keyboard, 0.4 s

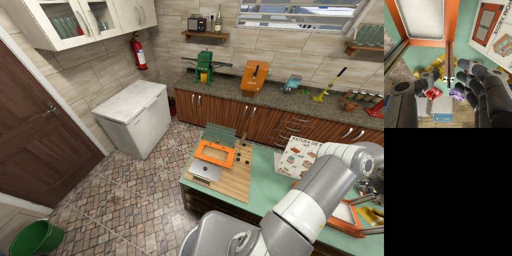R 956 730 214, 38 91 -16, 40 -1 92, 37, tips 0 -31 176, 30 28 178, 0 29 178, -30 28 178. Base. Camera 934, 0 72 70, 100 0 0

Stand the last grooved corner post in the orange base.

> a18 r53 w16 q3
